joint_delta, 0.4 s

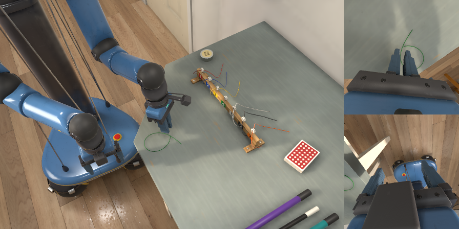R joints -36 31 68 0 -99 36, 515 99 806, 0 0 -100, 0 -100 0, 94. L joints 15 9 107 0 -107 -151, 497 324 844, 16 3 -99, 69 -72 8, 13. Torso joints 644. Camera 1013 194 1676, -55 17 -82, 40 91 -8

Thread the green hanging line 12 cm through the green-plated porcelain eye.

R500500499500500500500 L495525440500476506500
